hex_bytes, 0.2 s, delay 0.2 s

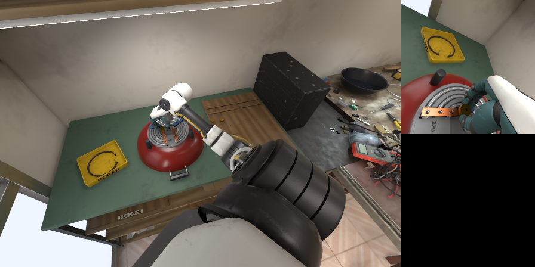R -179 587 509, 1 100 -1, -98 1 21, 16, tips 14 32 124, 24 64 125, 6 63 125, -10 40 59, -21 40 53. Base. Head -51 51. Camera 732, 0 78 63, 100 0 0

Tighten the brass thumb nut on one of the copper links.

8008008007EF806D09FBA800800800800800800800800800800800800800800800800800800800800
